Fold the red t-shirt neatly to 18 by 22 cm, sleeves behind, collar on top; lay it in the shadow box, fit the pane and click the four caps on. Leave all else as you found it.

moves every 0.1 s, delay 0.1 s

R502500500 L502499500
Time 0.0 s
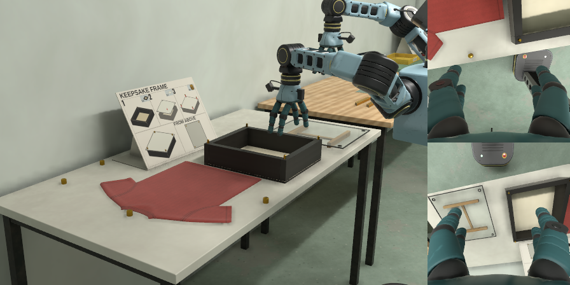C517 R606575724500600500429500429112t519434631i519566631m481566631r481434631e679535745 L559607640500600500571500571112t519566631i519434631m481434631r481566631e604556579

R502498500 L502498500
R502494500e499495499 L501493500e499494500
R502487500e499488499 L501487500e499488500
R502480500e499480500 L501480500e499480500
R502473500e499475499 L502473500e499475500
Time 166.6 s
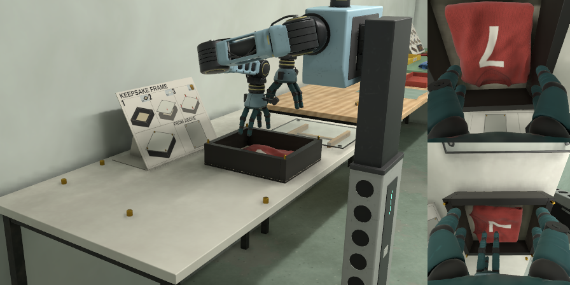C517 R567611740495600493582500443112t519434631i519566631m481566631r481434631e633544786 L538628709498600498441497419112t519566631i519433631m481434631r481566631e501555648

L500491481
L500495489501499499500
hold
hold
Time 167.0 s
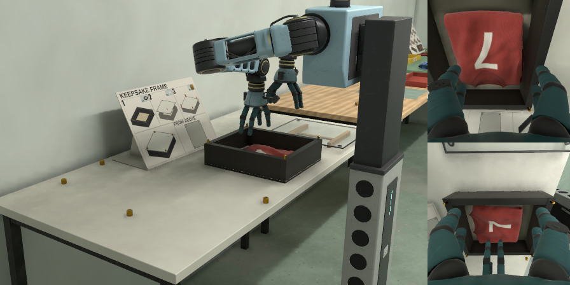C517 R567611740495600493582500443112t519434631i519566631m481566631r481434631e633544786 L538625704500600501443500418112t519566631i519433631m481434631r481566631e498554640

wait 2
Li500504500m500502500
Li500508502m500508502
Li500515504m500514504
Li500516503m500514503
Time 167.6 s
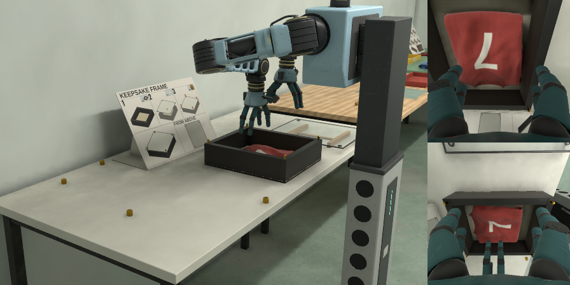C517 R567611740495600493582500443112t519434631i519566631m481566631r481434631e633544786 L538625704500600500443500418111t519566631i519438632m481439632r481566631e498554640

Li500513502m500511502
Li500509500m500508500
Li500508500m500507500
Li500507499m500506499
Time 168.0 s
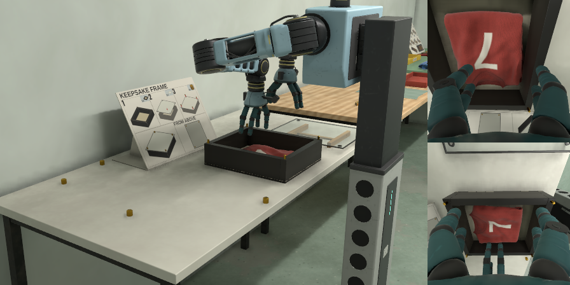C517 R567611740495600493582500443112t519434631i519566631m481566631r481434631e633544786 L538625704500600500443500418096t519566631i519454634m481452634r481566631e498554640

Li500507499m500506499
Li500507499m500506499
Li500506498m500506499
Li500506498m500506498
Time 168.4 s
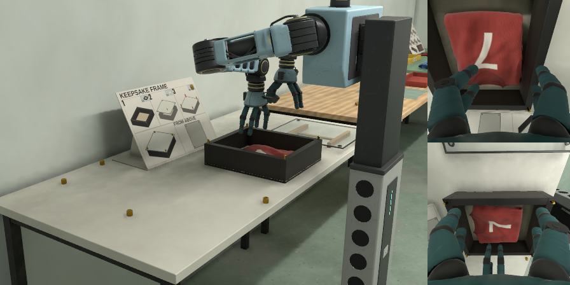C517 R567611740495600493582500443112t519434631i519566631m481566631r481434631e633544786 L538625704500600500443500418088t519566631i519462633m481459633r481566631e498554640

Lm500506498
Lm500505498
L500501499
L496507501i500501500
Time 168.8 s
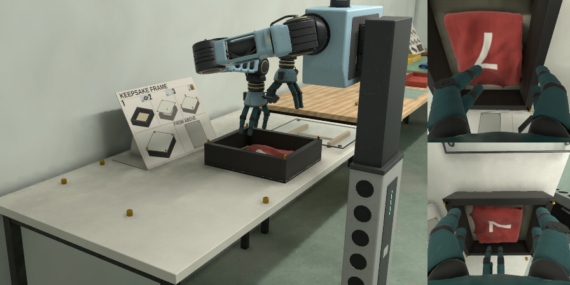C517 R567611740495600493582500443112t519434631i519566631m481566631r481434631e633544786 L538625704500600500443500418083t519566631i519467631m481466631r481566631e498554640

L492514503500499500500
L489519505500498500500
L488522505500498500500e503506503
L488523505500498500500
